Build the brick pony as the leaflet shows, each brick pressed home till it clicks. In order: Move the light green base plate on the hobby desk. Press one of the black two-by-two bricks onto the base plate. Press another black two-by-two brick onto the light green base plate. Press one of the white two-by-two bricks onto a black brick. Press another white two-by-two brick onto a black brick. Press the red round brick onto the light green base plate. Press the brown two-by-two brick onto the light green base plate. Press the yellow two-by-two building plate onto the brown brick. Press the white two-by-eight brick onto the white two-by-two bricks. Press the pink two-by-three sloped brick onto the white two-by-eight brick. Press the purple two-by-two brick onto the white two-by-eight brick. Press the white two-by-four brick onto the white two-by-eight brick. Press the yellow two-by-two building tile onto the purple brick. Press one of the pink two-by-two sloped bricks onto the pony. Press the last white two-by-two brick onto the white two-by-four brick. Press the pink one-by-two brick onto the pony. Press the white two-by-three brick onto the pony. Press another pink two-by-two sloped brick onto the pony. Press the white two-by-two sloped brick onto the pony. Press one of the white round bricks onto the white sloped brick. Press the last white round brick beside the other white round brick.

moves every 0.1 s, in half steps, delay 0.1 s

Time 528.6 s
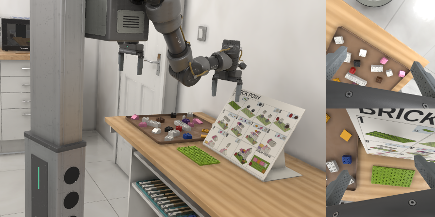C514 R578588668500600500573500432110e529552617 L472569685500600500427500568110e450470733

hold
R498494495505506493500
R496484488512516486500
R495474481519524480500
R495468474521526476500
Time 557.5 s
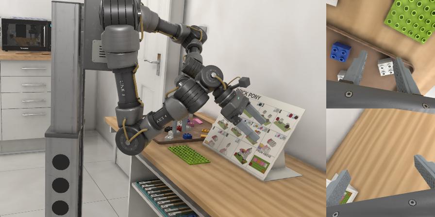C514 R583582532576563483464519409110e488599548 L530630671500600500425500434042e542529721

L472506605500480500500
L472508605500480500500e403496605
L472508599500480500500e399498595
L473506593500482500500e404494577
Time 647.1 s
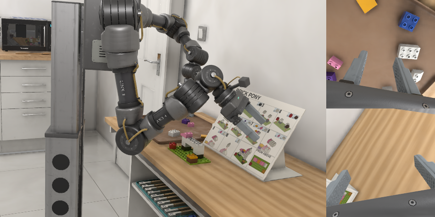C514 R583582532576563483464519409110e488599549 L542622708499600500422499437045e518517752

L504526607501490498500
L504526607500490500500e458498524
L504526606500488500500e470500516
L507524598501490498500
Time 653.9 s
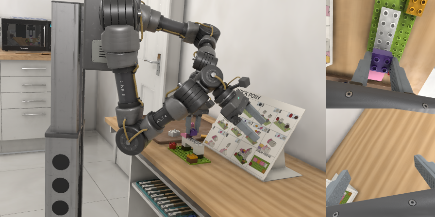C514 R583582532576563483464519409110e488599549 L543621638500600500410500456030e554525691

L499516502
L499514502
L499510502
L500510500
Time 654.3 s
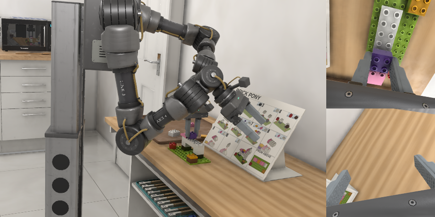C514 R583582532576563483464519409110e488599549 L542624638500600500410500456030e553528691

L500514500
L500516500
L500520500
L500518500
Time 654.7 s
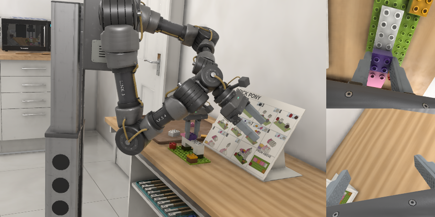C514 R582582532576563483464519409110e488599549 L542626638500600500410500456030e553529691

hold
L500514500
L500506500
L500502500
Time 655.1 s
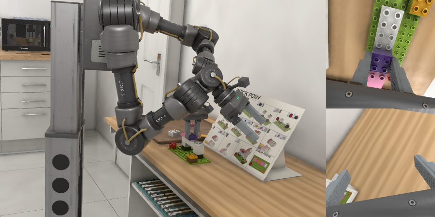C514 R582582532576563483464519409110e488599549 L542626638500600500410500456030e553529691

hold
L500502500500500500500
hold
hold
L498502499500500500510
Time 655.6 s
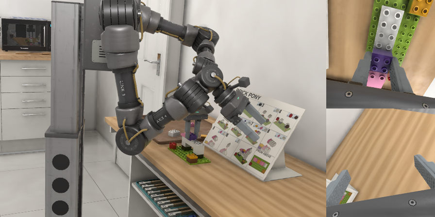C514 R583582532576563483464519409110e488599549 L543626638500600500410500456030e553529691

L498502499500500500508
hold
L500500500
L500496500
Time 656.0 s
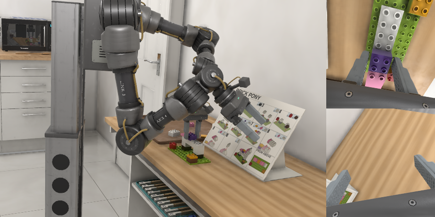C514 R583582532576563483464519409110e488599549 L542626638500600500410500456038e553529691

L500480500
L498460506
L489450526500494500500
L478452554500490500503
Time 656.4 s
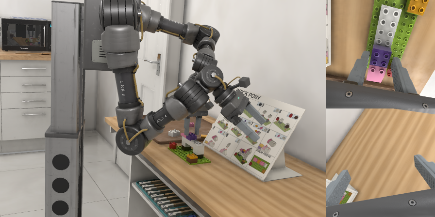C514 R583582532576563483464519409110e488599549 L542621639500600500410500456038e553526692

L465470581500486500500
L455488598500484500505
L452502606499482502500e462496603
L453506604499482502500
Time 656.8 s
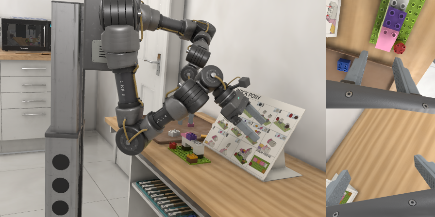C514 R583582532576563483464519409110e488599549 L535615656500600500416500447043e550522706

L453510604500482500500
L452512601502482501500
L453518604502482501500
L456522603500484500500
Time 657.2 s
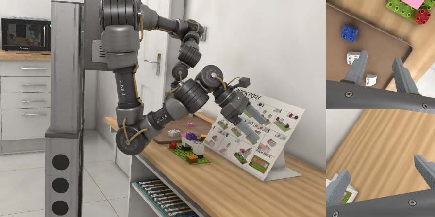C514 R583582532576563483464519409110e488599549 L525617677500600500423500436043e539523729

L454528602500484500500
L454530602500482500500e387498596
L455530598500482500500e383492586
L455528598500482500500
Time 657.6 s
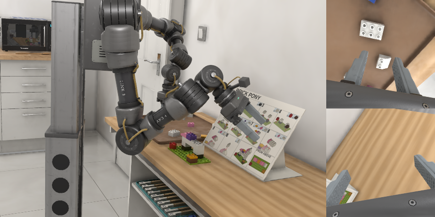C514 R583582532576563483464519409110e488599549 L516623698500600500432500427043e518524750

L455528598500484500500
L455530600500484500500
L458526591500484500500
L464522576500486500500
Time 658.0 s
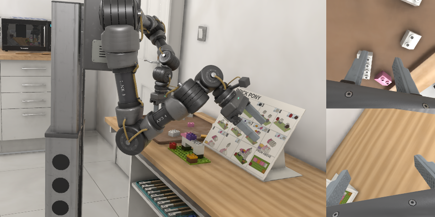C514 R583582532576563483464519409110e488599549 L507629719500600500441500419043e492522764

L477516556501490498500
L486510533
L494504515502498501500
hold
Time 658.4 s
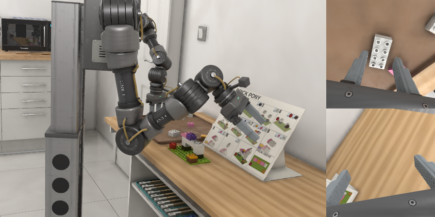C514 R583582532576563483464519409110e488599549 L503632729500600500446500416043e479519768

hold
hold
hold
hold
L501520498498498499500
